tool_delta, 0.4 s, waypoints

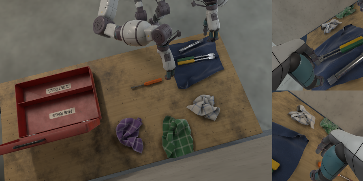R 145 1138 480, -1 100 1, 24 1 -97, 57, tips 21 19 153, 30 96 155, 6 97 154. L 411 1141 706, 4 99 -16, -31 17 94, 35, tips 21 -30 153, 30 -86 154, 6 -86 154. Base. Camera 2020, -3 96 29, 100 4 0

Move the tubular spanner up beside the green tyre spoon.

R388530530500500497501t500500500i500500501m500500500 L555511519482498482501t500500500i500500500m500500500
